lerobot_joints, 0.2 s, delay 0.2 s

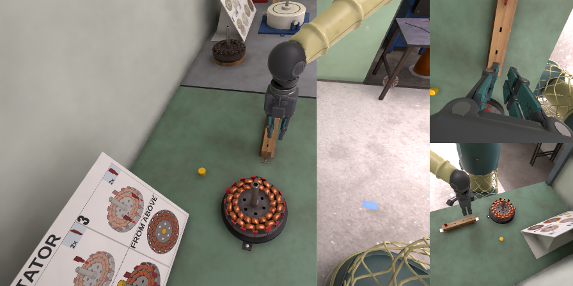R joints 126 25 57 106 -61 -69 -42, 686 -19 102, -1 0 -100, -95 -31 1, 20. Torso joints 497. Camera 499 454 640, 45 -47 -76, -79 -61 -9
{"j1.pos": 126.4, "j2.pos": 25.4, "j3.pos": 56.7, "j4.pos": 106.3, "j5.pos": -60.8, "j6.pos": -68.6, "j7.pos": -42.3, "grip.pos": 18, "t1.pos": 497.0}

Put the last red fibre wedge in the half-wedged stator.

{"j1.pos": 125.0, "j2.pos": 30.6, "j3.pos": 54.8, "j4.pos": 102.6, "j5.pos": -62.7, "j6.pos": -70.9, "j7.pos": -52.4, "grip.pos": 18, "t1.pos": 497.8}
